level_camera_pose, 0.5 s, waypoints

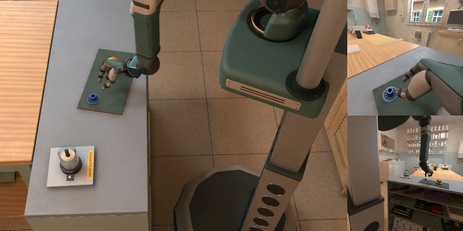R -234 1245 1051, -56 79 -26, -43 0 90, 13, tips 16 27 124, 15 67 125, 6 43 74. Base. Camera 2120, 2 81 59, 100 -2 0
R442811513444579474457500590013t500500500i500500500m500500500 B500500500

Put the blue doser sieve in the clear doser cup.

R433823508446579471452500588020t500495500i500505500
